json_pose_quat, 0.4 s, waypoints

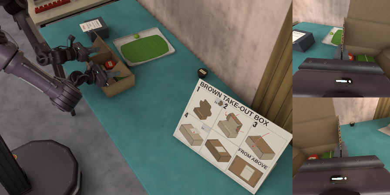R 547 -161 132, 96 -8 -26, -9 -99 -4, 2. L 548 45 131, 96 3 -26, 4 -100 3, 2. Base. Camera 56 -1154 1254, 36 54 -77, 83 -55 0
{"right": {"position": [0.547, -0.161, 0.132], "rotation": [0.012, 0.793, -0.050, 0.606], "gripper": 0.002}, "left": {"position": [0.548, 0.045, 0.131], "rotation": [0.001, -0.795, -0.026, -0.607], "gripper": 0.002}, "base": [0.000, 0.000, 0.000]}

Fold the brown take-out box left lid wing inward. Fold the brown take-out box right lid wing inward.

{"right": {"position": [0.536, -0.162, 0.109], "rotation": [0.011, 0.709, -0.035, 0.704], "gripper": 0.000}, "left": {"position": [0.536, 0.047, 0.109], "rotation": [-0.005, -0.709, -0.019, -0.705], "gripper": 0.000}}
